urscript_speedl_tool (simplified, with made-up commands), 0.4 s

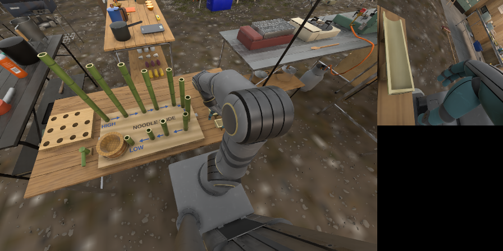R 138 512 334, -6 99 -10, 86 0 -51, 63, tips 12 2 105, 18 77 105, 3 77 106. Base. Head -17 59. Camera 653, 0 85 52, 100 0 0

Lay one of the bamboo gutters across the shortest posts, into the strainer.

speedl(in_tool([0.127, 0.070, 0.003, 0.08, -0.02, 0.71]), a=5)
rq_move(56)
set_thumb([0.000, 0.000, 0.000])
set_index([0.000, 0.000, 0.000])
set_middle([0.000, 0.000, 0.000])
set_base([0.000, 0.000, 0.000])
set_head([0.00, 0.00])
